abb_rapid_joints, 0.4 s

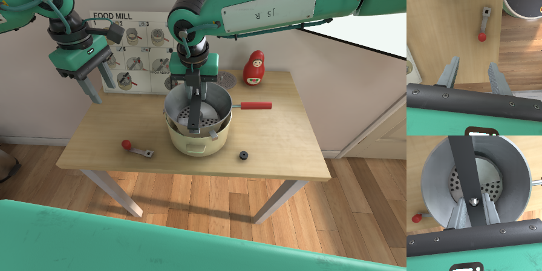R joints 117 4 -108 95 -72 73 81, 531 94 986, 15 0 -99, 7 -100 1, 27. L joints 121 66 -104 122 -72 95 -43, 456 317 1031, 0 -1 -100, -99 14 0, 51. Torso joints 552. Base. Camera 129 14 1334, 60 9 -80, 15 -99 0
T_ROB_R: MoveAbsJ [117.4,4.1,-108.3,94.7,-72.2,72.5,80.8], vmax, fine, tool0;
T_ROB_R: g_MoveTo 27.2;
T_ROB_L: MoveAbsJ [121.2,66.2,-104.5,122.2,-72.0,95.1,-42.6], vmax, fine, tool0;
T_ROB_L: g_MoveTo 50.5;
Set_torso [551.8];
Set_base [0.0,0.0,0.0];

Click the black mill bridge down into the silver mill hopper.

T_ROB_R: MoveAbsJ [116.6,4.1,-107.8,92.9,-70.3,74.0,78.9], vmax, fine, tool0;
T_ROB_R: g_MoveTo 0.0;
